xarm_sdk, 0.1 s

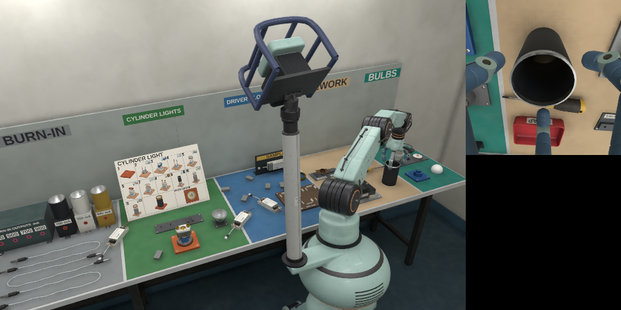R 343 -587 122, -1 -1 -100, 39 92 -1, 90, tips 0 -53 146, 46 26 146, -46 26 147. Base. Camera -864 642 1082, 83 -25 -49, -31 -95 -5
arm.set_servo_cartesian([342.9, -586.6, 122.5, -179.5, -0.2, 157.0])
arm.set_gripper_position(537)
arm.move_thumb(0.0, -52.8, 146.5)
arm.move_index(45.9, 26.5, 146.4)
arm.move_middle(-45.9, 26.4, 146.9)
base.move(0.0, 0.0, 0.0)

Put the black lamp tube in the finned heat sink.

arm.set_servo_cartesian([342.9, -586.6, 107.5, -179.5, -0.1, 156.9])
arm.set_gripper_position(540)
arm.move_thumb(0.0, -53.1, 146.5)
arm.move_index(46.1, 26.7, 146.4)
arm.move_middle(-46.1, 26.6, 146.9)
base.move(0.0, 0.1, 0.0)
